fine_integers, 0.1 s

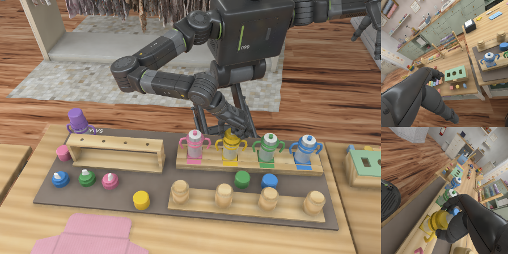R 429 -228 145, 0 -1 -100, 29 96 -1, 46, tips 14 14 124, 24 75 125, 6 76 126, -10 43 56, -22 42 51. L 374 244 351, 0 0 -100, -100 0 0, 96, tips 15 12 123, 21 -106 124, 4 -106 125, -13 -107 122, -28 -104 102. Base. Camera 1028 -556 855, -67 20 -71, 30 95 -1
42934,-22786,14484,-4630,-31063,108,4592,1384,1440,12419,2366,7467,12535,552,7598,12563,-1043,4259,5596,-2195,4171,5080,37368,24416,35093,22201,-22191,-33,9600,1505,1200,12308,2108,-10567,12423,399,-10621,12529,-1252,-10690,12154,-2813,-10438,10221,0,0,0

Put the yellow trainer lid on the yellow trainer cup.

42942,-22819,14423,-11457,-29269,111,3119,1606,4336,11744,2203,5979,12235,535,6110,12157,-1066,4288,5587,-2138,4131,5131,37386,24415,35108,22207,-22195,-48,9600,1505,1200,12308,2108,-10565,12424,399,-10619,12530,-1252,-10690,12154,-2813,-10437,10222,0,-4,2
